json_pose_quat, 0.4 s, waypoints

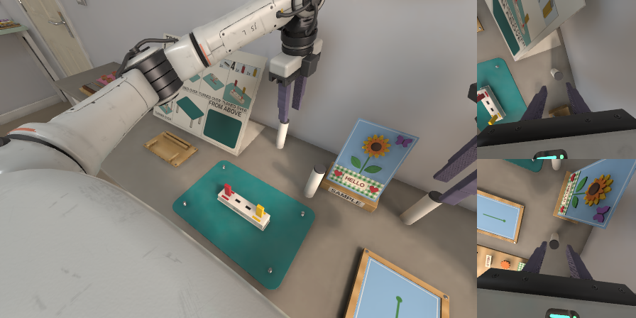R 574 -159 132, -1 0 -100, 98 18 -1, 50. L 598 210 157, 17 -2 -98, 97 -16 17, 50. Base. Camera 135 47 461, 55 41 -73, 59 -81 0
{"right": {"position": [0.574, -0.159, 0.132], "rotation": [0.003, -0.640, -0.768, 0.003], "gripper": 0.050}, "left": {"position": [0.598, 0.210, 0.157], "rotation": [0.065, 0.759, 0.645, 0.058], "gripper": 0.050}, "base": [0.000, 0.000, 0.000]}

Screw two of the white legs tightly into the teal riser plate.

{"right": {"position": [0.573, -0.158, 0.131], "rotation": [0.001, -0.641, -0.768, 0.001]}, "left": {"position": [0.622, 0.229, 0.145], "rotation": [0.032, 0.644, 0.764, 0.032]}}
